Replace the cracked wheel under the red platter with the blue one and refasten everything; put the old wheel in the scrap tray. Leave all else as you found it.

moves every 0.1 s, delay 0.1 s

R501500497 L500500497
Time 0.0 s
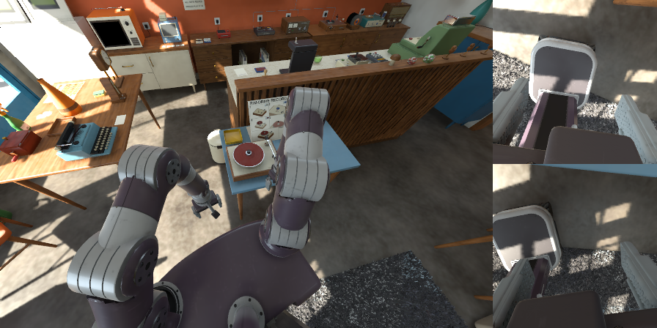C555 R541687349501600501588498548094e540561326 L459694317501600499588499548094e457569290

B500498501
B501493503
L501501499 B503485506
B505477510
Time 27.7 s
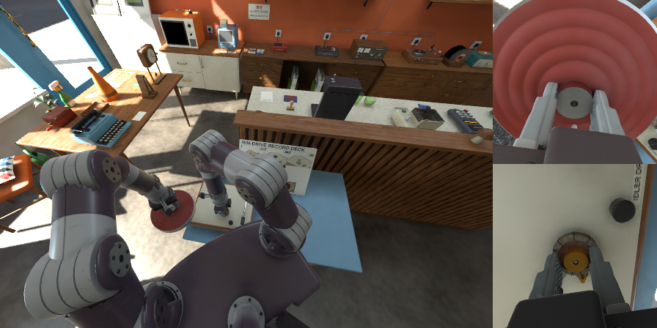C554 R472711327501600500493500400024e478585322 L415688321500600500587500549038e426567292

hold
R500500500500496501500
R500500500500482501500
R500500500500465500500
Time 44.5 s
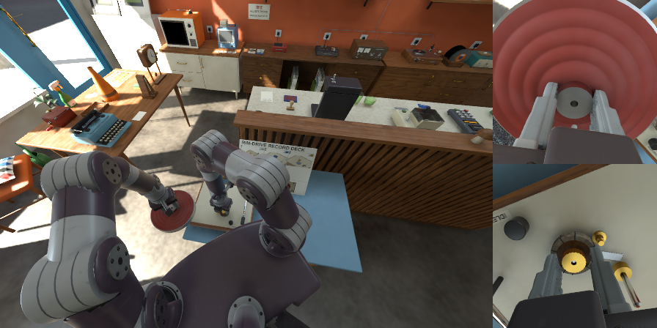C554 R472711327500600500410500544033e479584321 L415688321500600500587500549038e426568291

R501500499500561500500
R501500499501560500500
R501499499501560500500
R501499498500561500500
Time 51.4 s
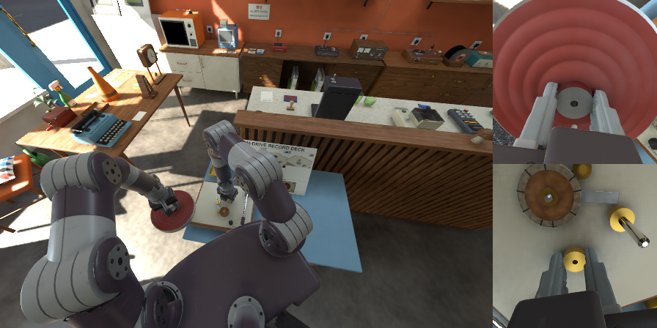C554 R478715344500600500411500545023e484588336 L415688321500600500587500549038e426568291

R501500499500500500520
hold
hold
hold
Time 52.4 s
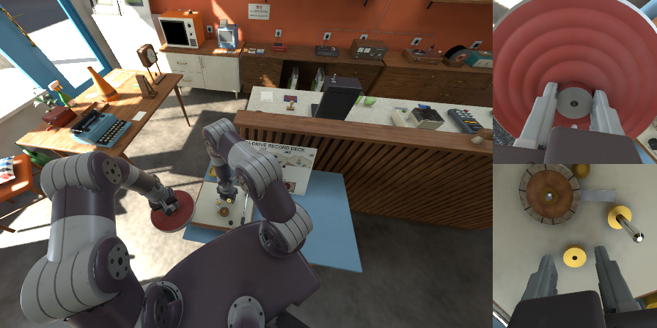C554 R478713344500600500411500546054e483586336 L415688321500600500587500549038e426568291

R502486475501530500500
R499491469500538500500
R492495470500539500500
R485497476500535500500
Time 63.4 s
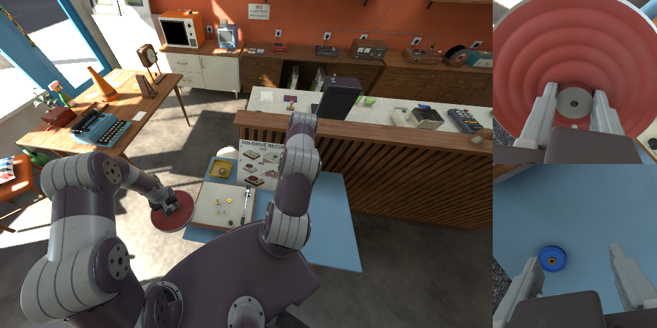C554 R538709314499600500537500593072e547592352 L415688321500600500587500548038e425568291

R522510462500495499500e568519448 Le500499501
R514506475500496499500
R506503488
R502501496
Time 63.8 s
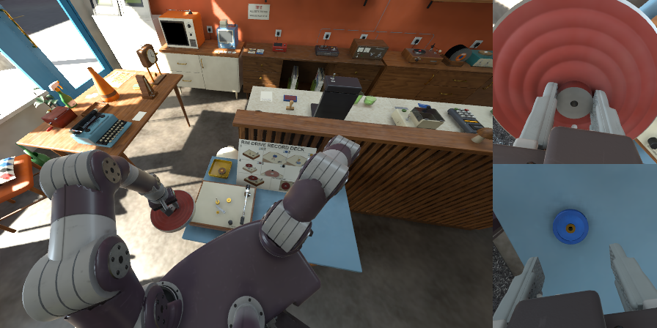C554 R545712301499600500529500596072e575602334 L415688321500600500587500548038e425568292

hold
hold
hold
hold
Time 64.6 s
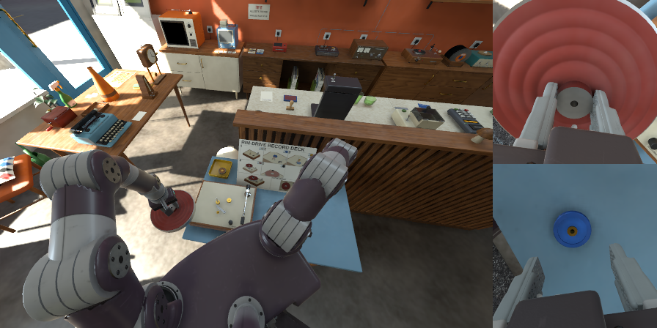C554 R545717301500600500529500596072e576605334 L415688321500600500587500549038e425568292

R493529500
R496525499
R498518498
R499511499
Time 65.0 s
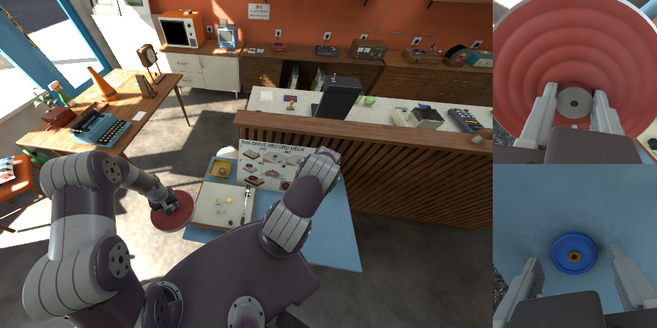C554 R543729301500600500530500596072e571618337 L415688321500600500587500549038e425568292

R500506499
R500504499
hold
hold
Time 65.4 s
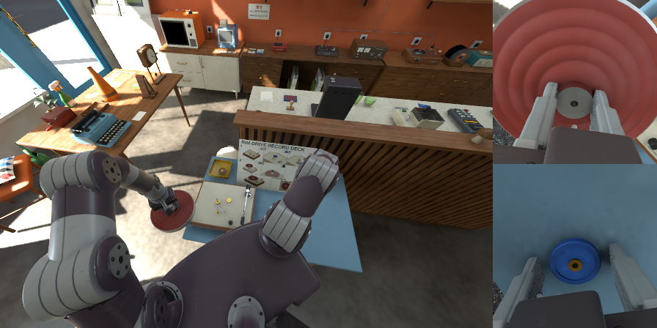C554 R542732301500600500529500596072e570622337 L415688321500600500587500549038e425568292

R500499499500500500460
R500499499500500500460
R500499499500500500460
R500499499500500500490
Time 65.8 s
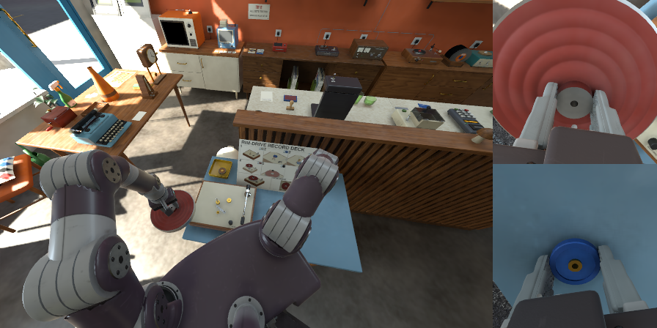C554 R542732302500600500529500596050e570622337 L415688321500600500587500549038e425568292

R500499499500500500490
R500499498501500500490
hold
hold
hold
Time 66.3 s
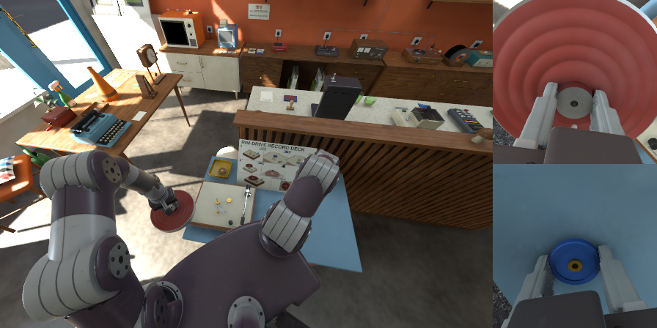C554 R542732301500600500529500596050e571622336 L415688321500600500587500549038e425568292

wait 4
R500500499
hold
hold
R499492500
R498484501
R494476508500498500500
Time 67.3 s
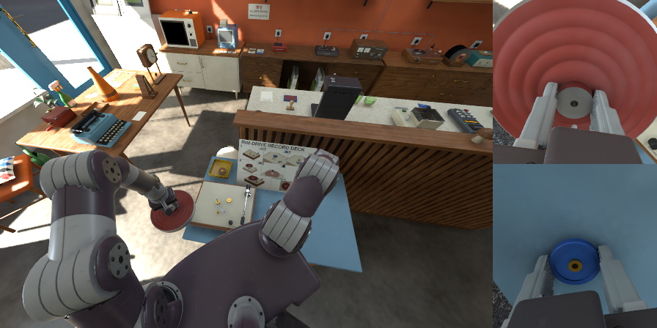C554 R542731302500600500529500596050e570621337 L415688321500600500587500549038e425568292

R490473519500496500500
R483472532500494500500
R477474542500492500500
R474474546500491501500
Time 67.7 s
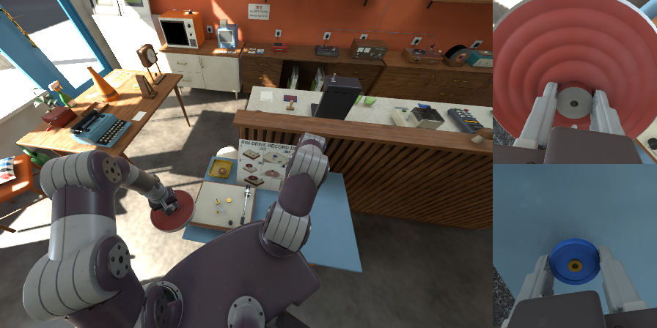C554 R538720310500600500525500597050e553607348 L415688321500600500587500549038e425568292

R473474547500491501500
R474474547500491501500
R475474547500491501500
R477476544500491501500
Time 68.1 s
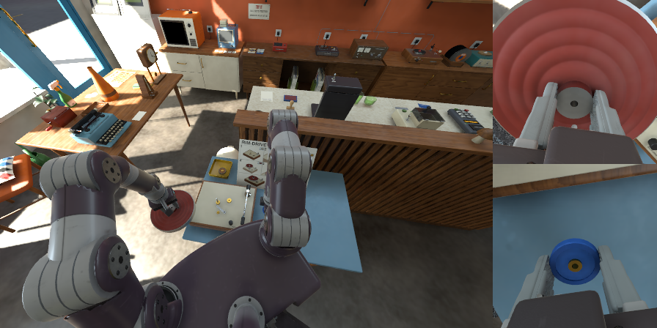C554 R528710330501600500512500599050e528586351 L415688321500600500587500549038e426567291

R477478537500492500500
R475480521500493500500
R470484503500493501500
R461491488500492501500
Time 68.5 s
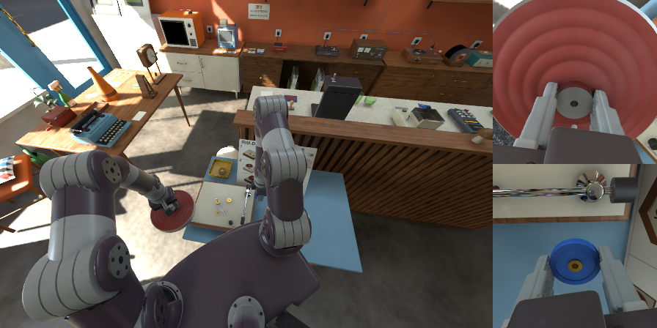C554 R518700345501600500500500600050e517573346 L415688321500600500587500549038e425567291

R452497478500491500500
R447501474500490500500
R446503474500490501500
R446505475500490502500
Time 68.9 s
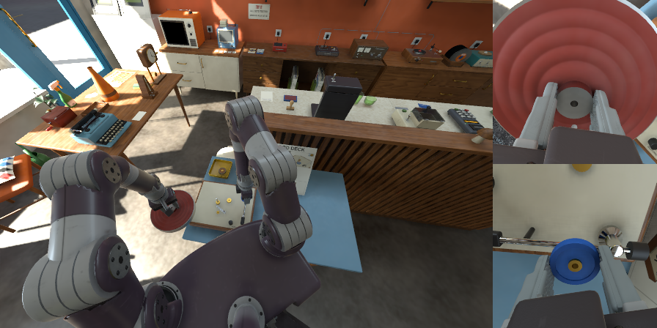C554 R499698339501600500487500599050e497571339 L415688321500600500587500549038e426567292

R448507476500491502500
R458511479499492501500
R469514485499494501500
R483516492500496501500
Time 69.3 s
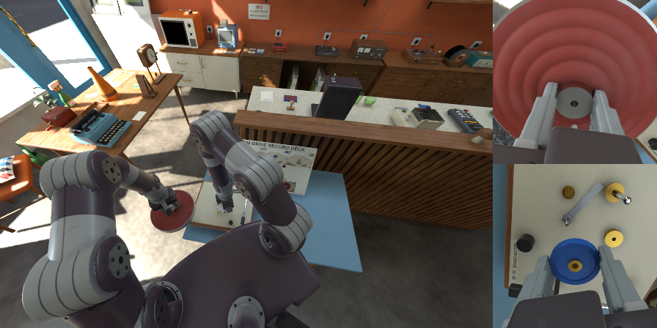C554 R477702329501600500475500597050e479575327 L415688321500600500587500549038e426567292

R494516496
R500511498
hold
hold
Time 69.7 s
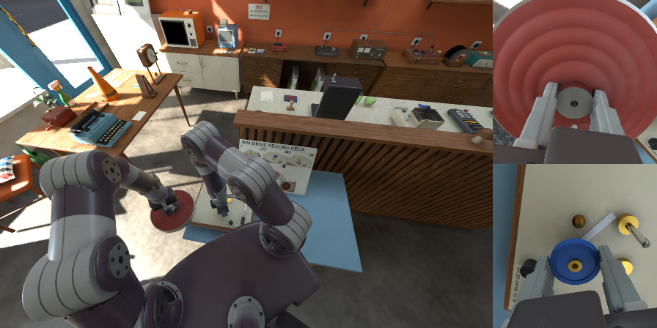C554 R472708327500600500471500596050e473581326 L415688321500600500587500549038e426567292

hold
hold
hold
R501499500
hold
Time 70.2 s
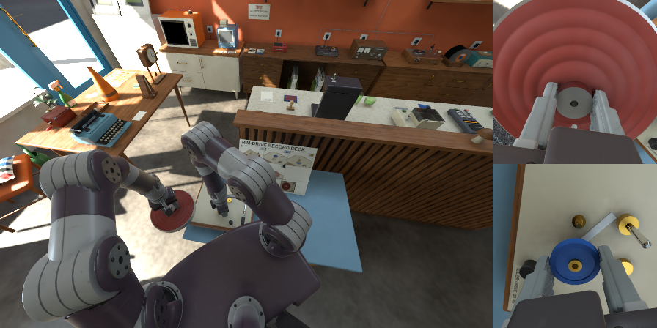C554 R472708327500600500471500596050e473581326 L415688321500600500587500549038e426567292

R501499500
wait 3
R502500499
R502501499
R502503499
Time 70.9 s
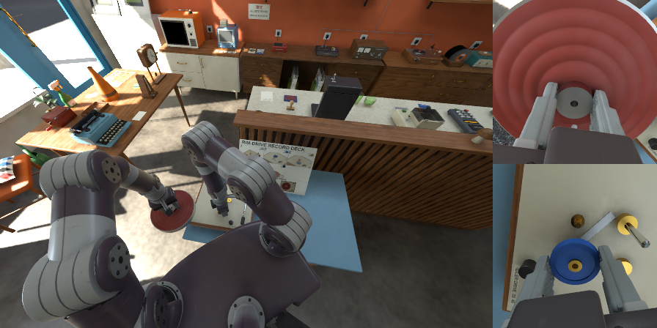C554 R472708327500600500471500596050e473581326 L415688321500600500587500549038e426567292

R501505499
R501505499
R501504499500499500500
R501504500500493500500e496505504 Le500499499
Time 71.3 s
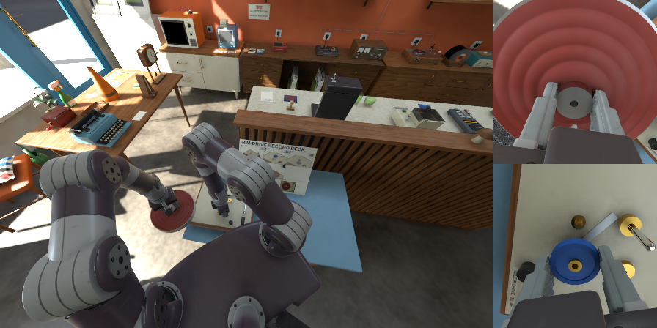C554 R473710327500600500471500596050e473583327 L415688321500600500587500549038e426567292

R501504500500487500500
R500504499500484501500
R500503499500484501500
R501503499501484500500
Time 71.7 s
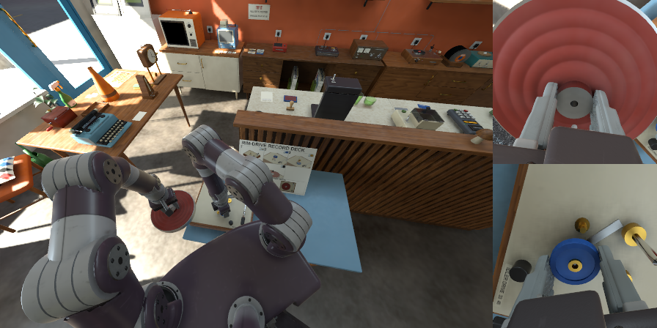C554 R473713327500600500456500590050e472586328 L415689321500600500587500549038e426568292

R501503499501485500500
R501503499500490500500
R501503499
R501502499
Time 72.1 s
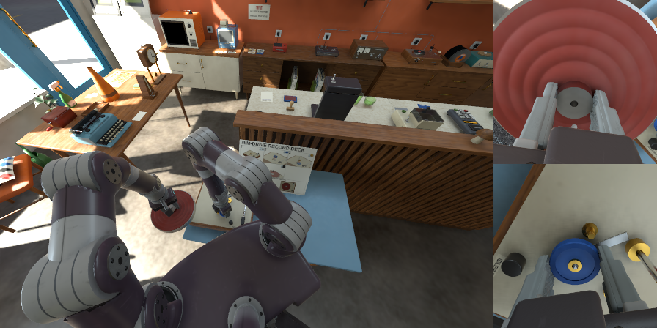C554 R473715328500600500439500579050e471588328 L415689321500600500587500549038e426568292

R501502499
hold
hold
hold
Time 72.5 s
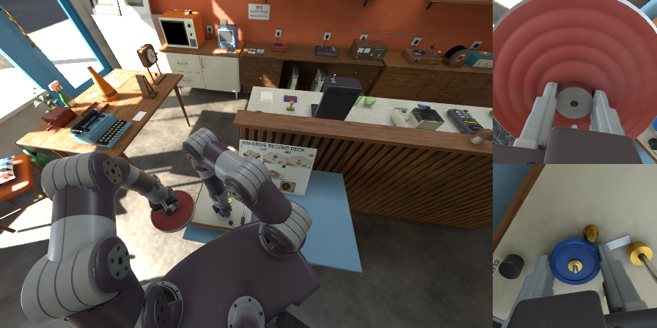C554 R473716327500600500439500579050e471589328 L415689321500600500587500549038e426568291

R501499499500500500514
hold
hold
hold
R501496500
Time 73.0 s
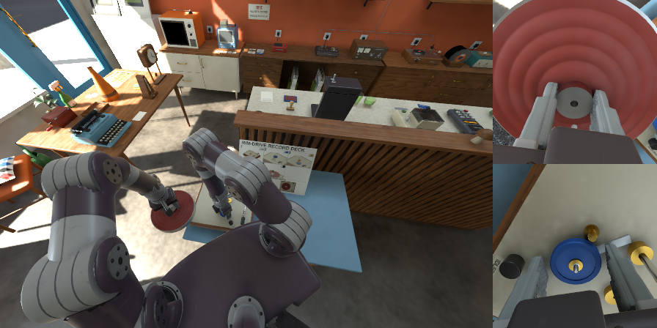C554 R473716327500600500439500579064e471589328 L415689321500600500587500549038e426568292

R501490500
R502483501500498500500
R506478503500494500500
R511479510500486500478
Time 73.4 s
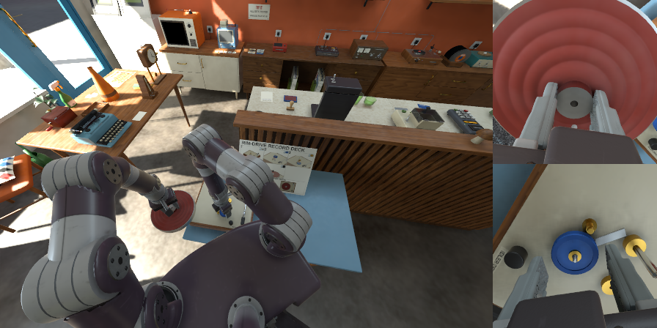C554 R473711328500600500437500578064e472585328 L415689321500600500587500549038e426568292

R517485519500476500500
R516491526500470500500
R508494530500468500500
R501495527500472500500
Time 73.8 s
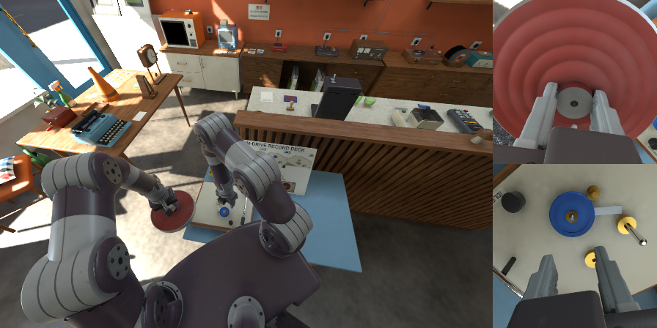C554 R479705337500600500414500551042e480578333 L415689321500600500587500549038e426568292

R499496518500481500500
R498497510501490500500
hold
hold
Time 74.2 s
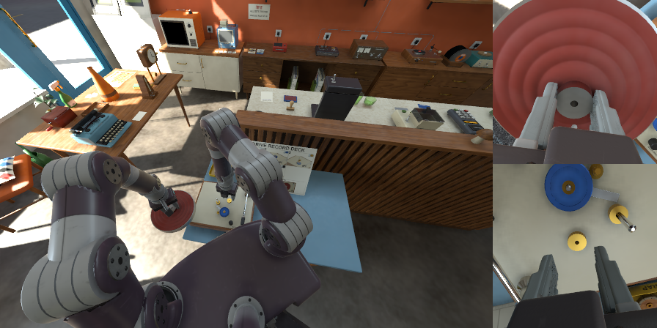C554 R479704344500600500404500528042e484578336 L415689321500600500587500549038e426568291

R500499499500500500500
hold
R501499499
hold
hold
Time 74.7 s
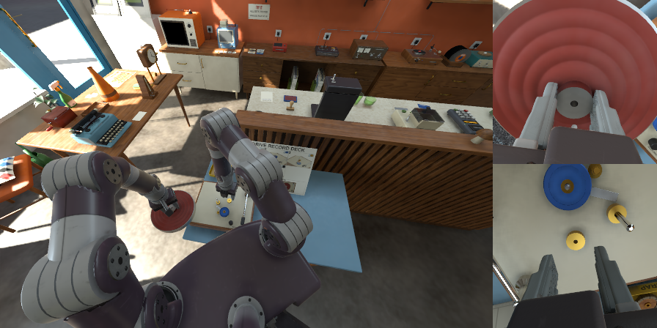C554 R478704344500600500404500528042e484578336 L415689321500600500587500549038e426568291

R500506499
R500513499
R500521498
R500524499
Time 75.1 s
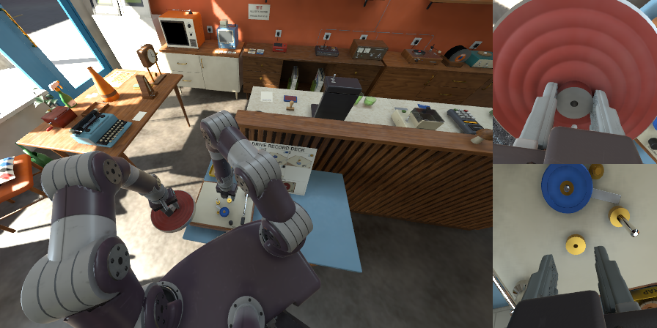C554 R478708344500600500404500528042e483580337 L415688321500600500587500549038e426568292

R500519499
R501512499
R501507499
R501504499
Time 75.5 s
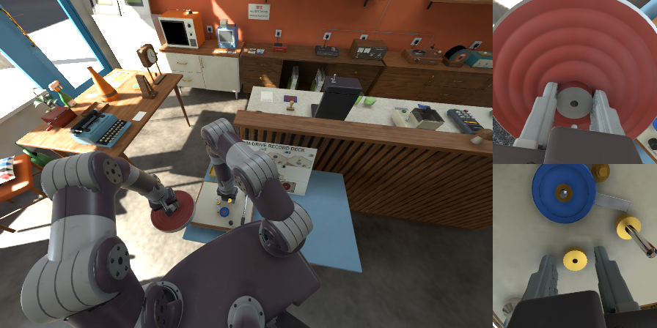C554 R478716344500600500404500528042e482588338 L415689321500600500587500549038e426568291

hold
hold
hold
R501499499500500500474
hold
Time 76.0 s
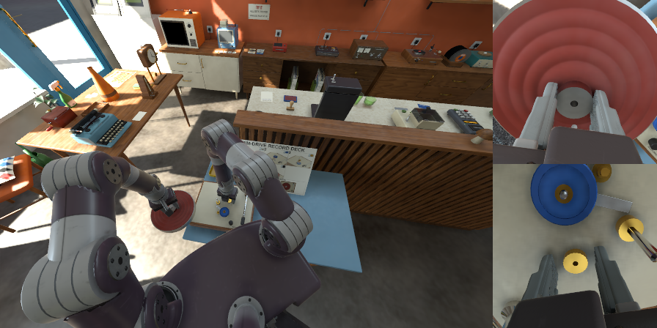C554 R478717344500600500404500528042e482590339 L415689321500600500587500549038e426568291

hold
R500499499
hold
R500499499500500500492
R501499499
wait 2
R501492499
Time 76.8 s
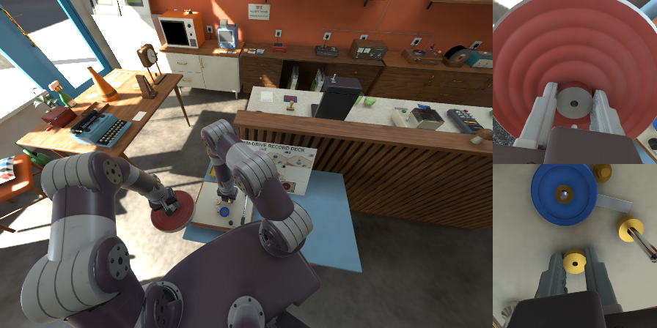C554 R478717344500600500404500528024e482590339 L415689321500600500587500549038e426568291

R500485498501499500500
R498481492500493500500
R496481484500485500500
R493484475500474500500
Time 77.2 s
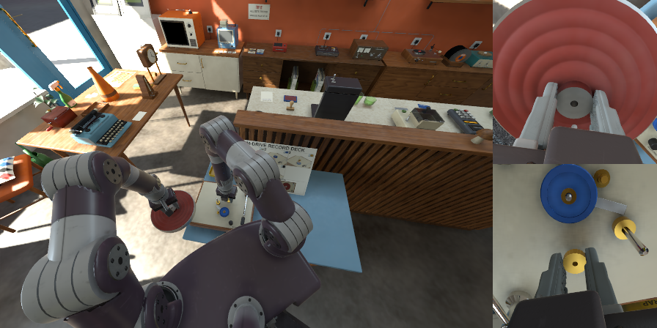C554 R477711342500600500402500521024e482585337 L415689321500600500587500549038e426568291

R490488469500467500500
R491492469500467500500
R493496475500473500500
R496503484500483500500
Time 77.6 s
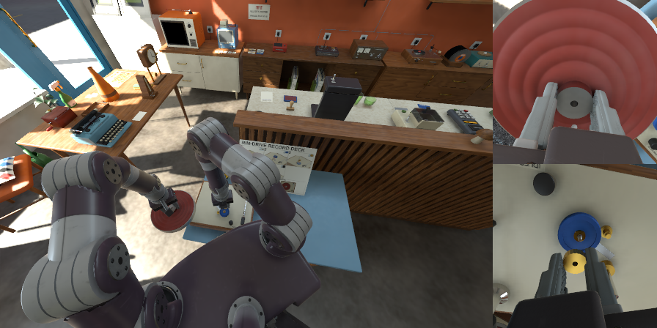C554 R473706330500600500403500477024e477579328 L415689321500600500587500549038e426568292

R499507492499492500500
R501506497
hold
hold
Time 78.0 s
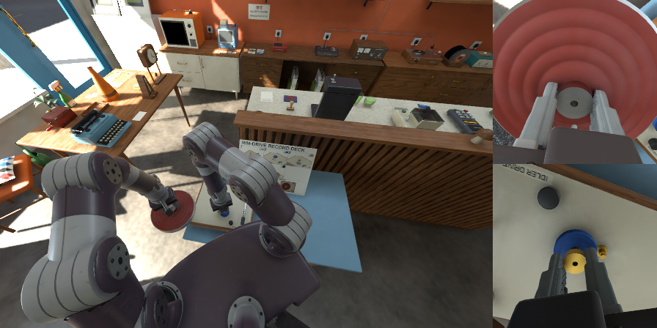C554 R472709327500600499406500467024e474581325 L415689321500600500587500549038e426568291

hold
R500499499
R500500500
R500501501
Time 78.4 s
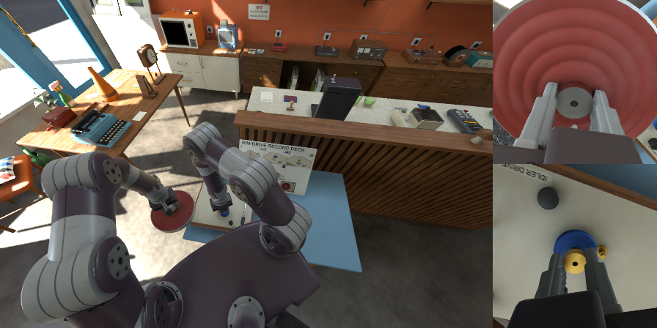C554 R472709327500600500406500467024e474581326 L415689321500600500587500549038e426568292

R500502500
R500503499
R501503499
R501503499
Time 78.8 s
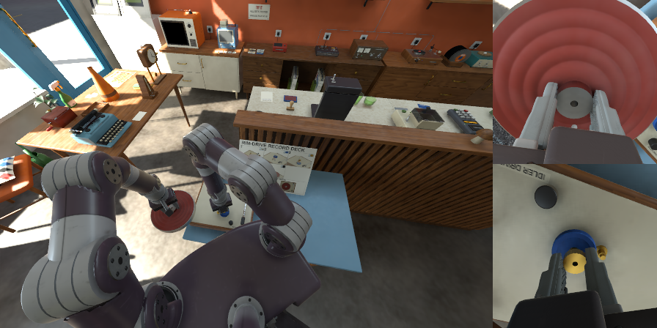C554 R472710328500600500406500467024e474583326 L415689321500600500587500549038e426568292

R501503499
R501503499
hold
hold
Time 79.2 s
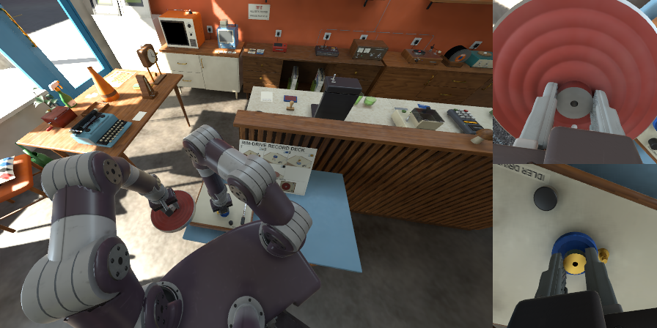C554 R472712327500600499406500467024e473584326 L415689321500600500587500549038e426568291

R500499499
hold
R500499499501502500500
R500499500501517500500
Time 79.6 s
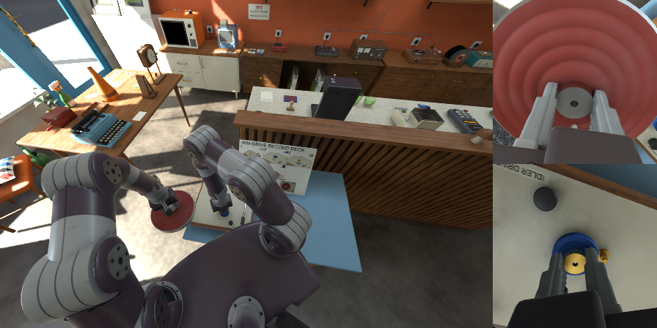C554 R472712327500600500405500467023e473584326 L415689321500600500587500549038e426568291

R500500500500534501500
R500500500500548501500
R500500500500556500500
R500500500500561500500
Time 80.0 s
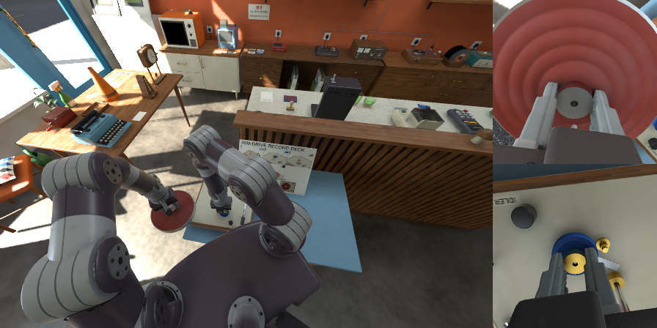C554 R472712328500600500402500521023e473585326 L415689321500600500587500549038e426568292

R501500500501561500500
R501500500501562499500
R501500500500562500500
R501500500500561500500
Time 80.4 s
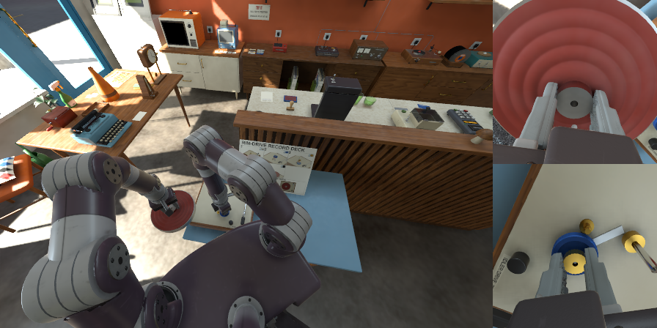C554 R473712328500600500455500590023e474585327 L415689321500600500587500549038e426568292

R501500500500561500500
R501500500500561500500
R501500500500561500500
R501500500501561500500
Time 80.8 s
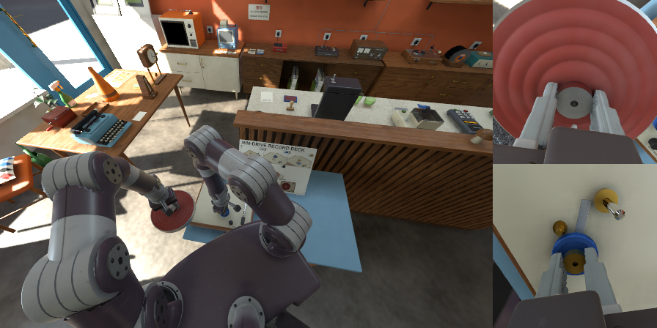C554 R472712328500600500542500591023e474585326 L415689321500600500587500549038e426568292

R501500500501561500500
R501500500500561500500
R501500499500561500500
R501500499500561500500
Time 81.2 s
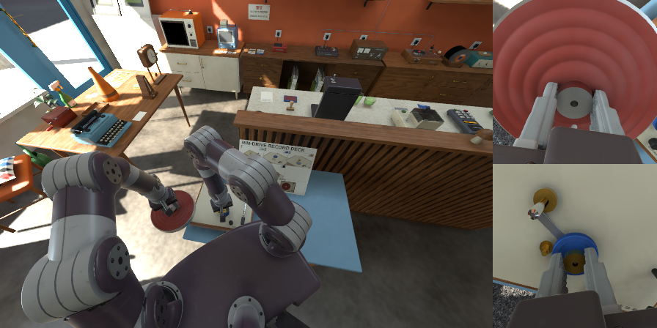C554 R472712327500600500597500524023e474585326 L415689321500600500587500549038e426568292

R501500499500561500500
R501500499500561500500
R501500499501561500500
R501500499500561499500
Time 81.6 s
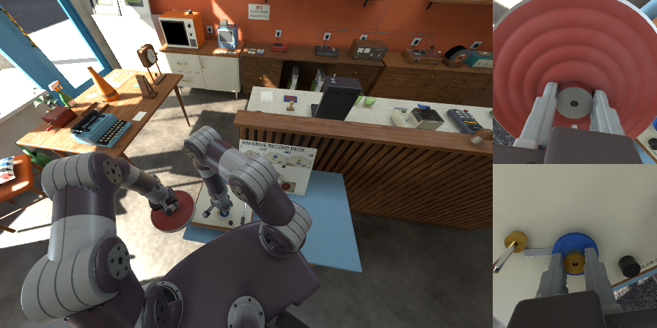C554 R472712327499600500579500439023e474585326 L415689321500600500587500549038e426568292

R501500499500560500500
R501500499500553500500
R501500499500544500500
R501500499500526500500
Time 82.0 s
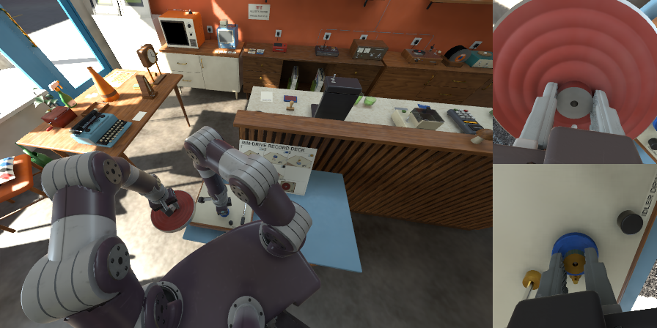C554 R472712327500600500509500400023e474585325 L415689321500600500587500549038e426568292

Re491500505
Re491500505
Re492500504
hold
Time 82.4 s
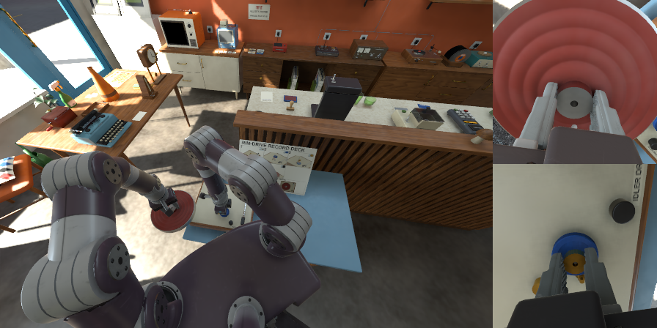C554 R472712327500600500494500400023e474585326 L415689321500600500587500549038e426568291

hold
R501500499500500500511
hold
hold
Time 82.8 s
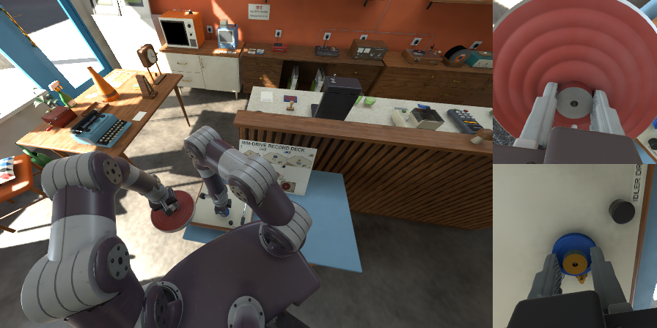C554 R472712327500600500494500400034e474585326 L415689321500600500587500549038e426568292

hold
R501499499500497500500
R501499499500483500500
R500499499500466500500
R500499500500451500500
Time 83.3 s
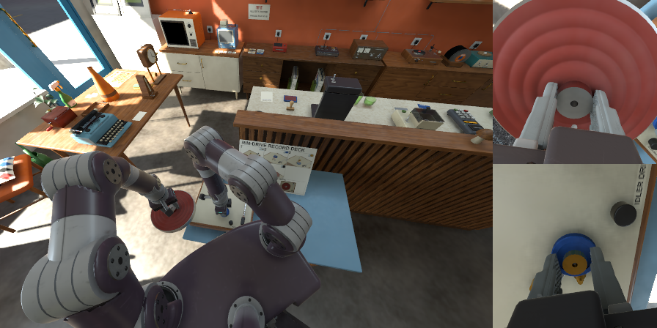C554 R472712327500600500504500400034e474585326 L415689321500600500587500549038e426568292

R501499500500443500500
R501499499500440500500
R501499499500439501500
R501499499500439501500e498500503 Le500499499
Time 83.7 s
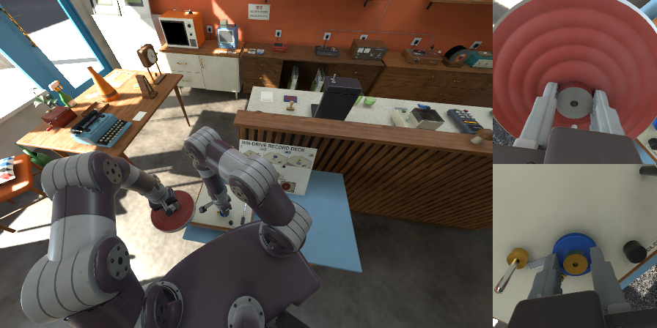C554 R472712327500600500573500432034e474585325 L415689321500600500587500549038e426568292

R501499499500439500500
R501499499500438500500
R500500500500439500500
R501499500500439500500
